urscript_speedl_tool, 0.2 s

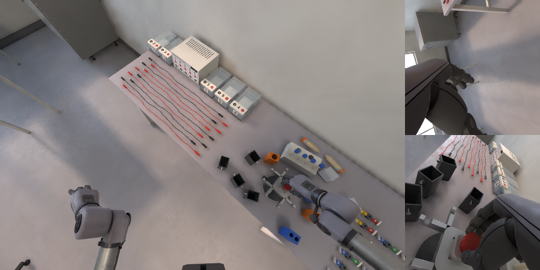R 397 776 39, 0 100 0, -54 0 84, 26, tips 13 27 124, 22 67 125, 5 70 126, -12 43 56, -28 40 51. L -450 654 -41, -68 63 -36, 24 -27 -93, 96, tips 15 12 123, 26 -105 124, 5 -106 125, -16 -106 122, -40 -102 103. Base. Camera 917, 0 93 36, 100 0 0

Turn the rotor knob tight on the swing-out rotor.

speedl(in_tool([-0.001, 0.002, 0.000, 0.00, -0.03, 0.45]), a=5) # right
rq_move(255) # right
set_thumb([0.006, 0.001, 0.000]) # right
set_index([0.000, 0.000, 0.000]) # right
set_middle([0.000, -0.004, -0.005]) # right
set_ring([0.000, 0.000, 0.000]) # right
set_little([0.000, 0.000, 0.000]) # right
speedl(in_tool([0.000, 0.000, 0.000, 0.00, 0.00, 0.00]), a=5) # left
rq_move(0) # left
set_thumb([0.000, 0.000, 0.000]) # left
set_index([0.000, 0.000, 0.000]) # left
set_middle([0.000, 0.000, 0.000]) # left
set_ring([0.000, 0.000, 0.000]) # left
set_little([0.000, 0.000, 0.000]) # left
set_base([0.000, 0.000, 0.00])
